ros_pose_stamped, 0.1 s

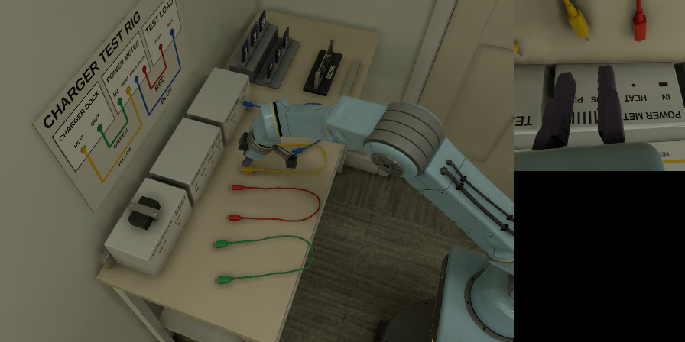R 712 -125 71, 41 6 -91, -25 97 -4, 22. Camera 427 465 967, 23 -52 -82, -93 -36 -3
pose: {position: {x: 0.7123, y: -0.1249, z: 0.0707}, orientation: {x: -0.126, y: 0.970, z: 0.005, w: 0.210}}
gripper: {position: 0.0218}

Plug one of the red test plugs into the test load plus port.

pose: {position: {x: 0.7012, y: -0.0896, z: 0.0588}, orientation: {x: -0.144, y: 0.968, z: 0.023, w: 0.204}}
